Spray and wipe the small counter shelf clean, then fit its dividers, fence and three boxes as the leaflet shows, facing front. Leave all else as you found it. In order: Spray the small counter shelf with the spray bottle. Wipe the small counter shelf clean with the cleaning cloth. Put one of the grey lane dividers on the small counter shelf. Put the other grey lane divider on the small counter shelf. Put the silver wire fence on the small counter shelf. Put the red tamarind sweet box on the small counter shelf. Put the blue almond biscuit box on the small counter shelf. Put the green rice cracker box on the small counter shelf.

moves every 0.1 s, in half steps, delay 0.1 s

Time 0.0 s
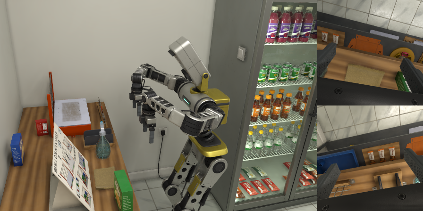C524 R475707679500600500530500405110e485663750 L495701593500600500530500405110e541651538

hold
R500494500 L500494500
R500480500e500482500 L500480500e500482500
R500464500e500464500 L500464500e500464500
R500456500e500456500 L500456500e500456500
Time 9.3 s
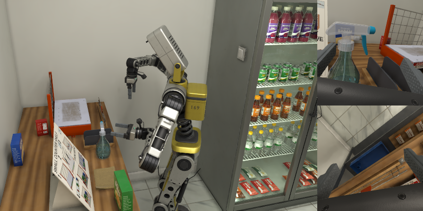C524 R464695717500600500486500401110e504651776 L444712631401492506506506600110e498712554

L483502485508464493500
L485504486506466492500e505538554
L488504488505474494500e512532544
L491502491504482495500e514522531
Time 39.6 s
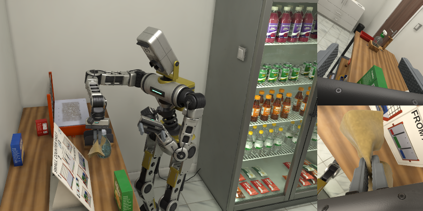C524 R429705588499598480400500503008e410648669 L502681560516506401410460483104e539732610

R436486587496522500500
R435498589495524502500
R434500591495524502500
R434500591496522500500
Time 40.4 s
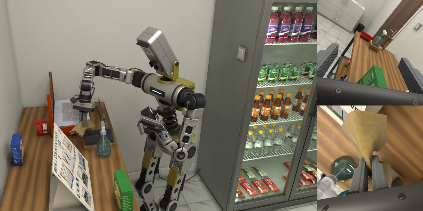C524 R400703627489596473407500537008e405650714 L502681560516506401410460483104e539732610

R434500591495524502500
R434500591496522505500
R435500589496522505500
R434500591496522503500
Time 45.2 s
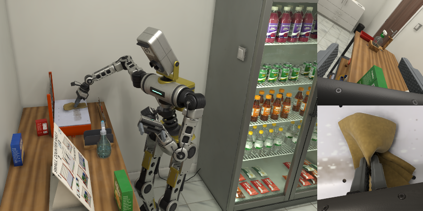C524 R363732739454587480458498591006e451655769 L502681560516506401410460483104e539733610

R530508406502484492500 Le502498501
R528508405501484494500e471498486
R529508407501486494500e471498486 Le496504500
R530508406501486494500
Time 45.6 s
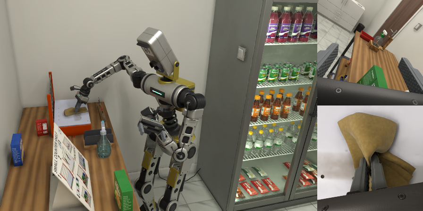C524 R369732717460588476447499585006e446655767 L502681560516506401410460483104e539733610

R529508407503486495500
R531508408503486495500
R531508408502484492500
R528508414502484492500
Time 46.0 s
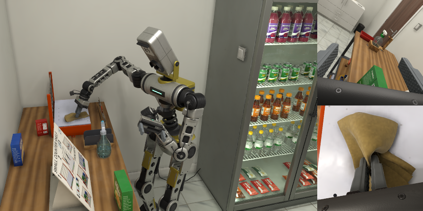C524 R375732698465590474439499579006e438656763 L502681560516506401410460483104e539732610

R524508427503488495500
R519508442502492496500
R511508468
hold
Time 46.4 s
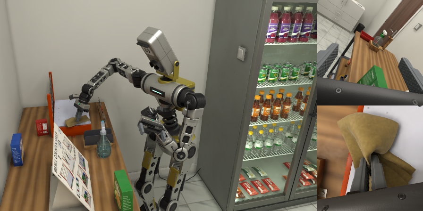C524 R378732686468591473434500575006e433658759 L502681560516506401410460483104e539732610

R504508497501498498500
hold
R503502499
R503476499
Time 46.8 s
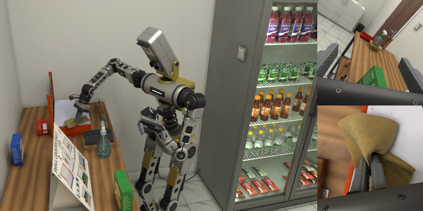C524 R378732686469591473433499575006e432658759 L502681560516506401410460483104e539732610

R503444499
R503416495500498500500
R506400487500496500500e509506509
R510398480501496498500
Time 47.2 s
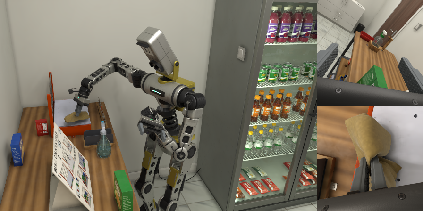C524 R379715685469591472433500574006e434658761 L502681560516506401410460483104e539732610

R515400474501494498500
R519402465502490496500
R523406458504490497500
R528416447504488497500
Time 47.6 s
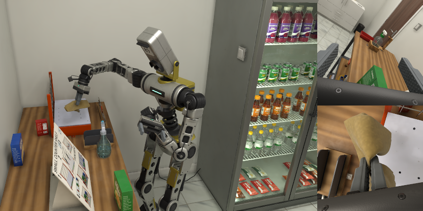C524 R383694678472592472428500570006e429658756 L502681560516506401410460483104e539732610

R534428434504484497500
R542446422504482497500
R546464413504480497500
R549482408504478495500
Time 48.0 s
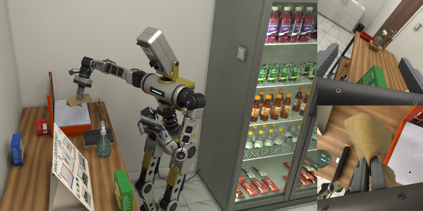C524 R392681661478593471420499560006e416658742 L502681560516506401410460483104e539732610

R549494406506478496500e451488417
R551500407506476496500
R551500407505476498500
R551502407504478497500
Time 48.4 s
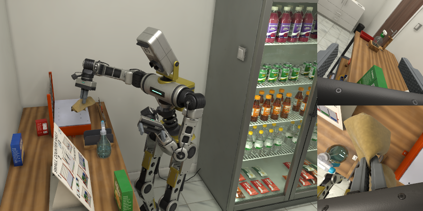C524 R403680641485595473411499545006e406655722 L502681560516506401410460483104e539733610

R551502407504478497500
R551502407505478498500
R551502407505478498500
R551500407505476498500
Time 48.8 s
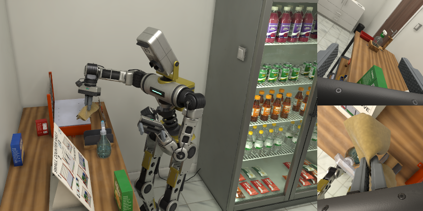C524 R413681623491596475405499532006e403654705 L502681560516506401410460483104e539733610

R551500407505476498500e511484399
R549504406505478498500
R549508408504478500500
R549520412504478500500
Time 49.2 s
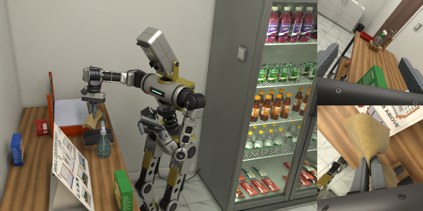C524 R424681602496598479401500515006e405651682 L502681560516506401410460483104e539733610

R547534416504478500500
R542554422503480499500
R536568431503484499500
R529582445503488499500
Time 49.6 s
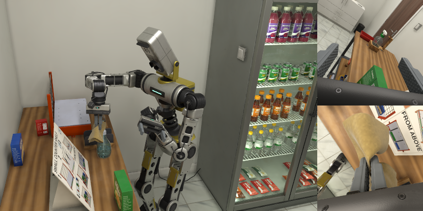C524 R435692583500598483400500498006e415654660 L502681560516506401410460483104e539733610

R523592458502490501500
R517600468500492500500
R513602473500492500500
R512602475502492501500
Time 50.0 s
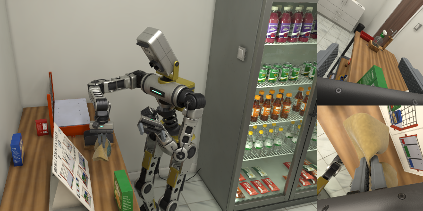C524 R439711575501599484400500492006e418661654 L502681560516506401410460483104e539733610

R514602476502494501500
R510602480500496500500
R506598487
R503584495500498500500
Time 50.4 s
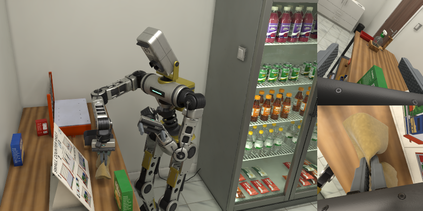C524 R441733571502599485401500488006e424672649 L502681560516506401410460483104e539733610

R501568498
R500552500
R500542500
R500524500
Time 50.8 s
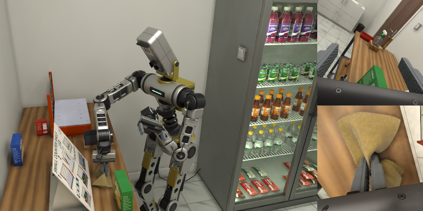C524 R441747570502599486401500487006e427680648 L502681560516506401410460483104e539733610

hold
R499502502500500500500
R499502502
R499502502500500500540
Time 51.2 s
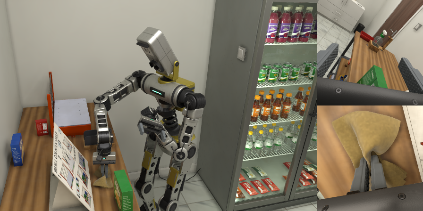C524 R442749570502599485401500487006e428681648 L502681560516506401410460483104e539733610

R499502502500500500540
R500502500500500500537
hold
hold
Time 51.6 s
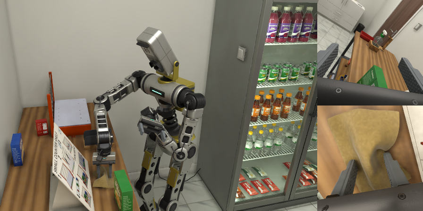C524 R441749570502599485401500487058e428682648 L502681560516506401410460483104e539733610

hold
R500494500
R500468500
R500440500500500500476
R497416501501502498500
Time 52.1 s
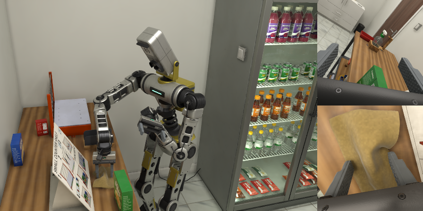C524 R442747570502599485401500487059e427680648 L502681560516506401410460483104e539733610

R492402503501506498500
R484396506500514500500
R475400510502520501500
R469406518502526501500
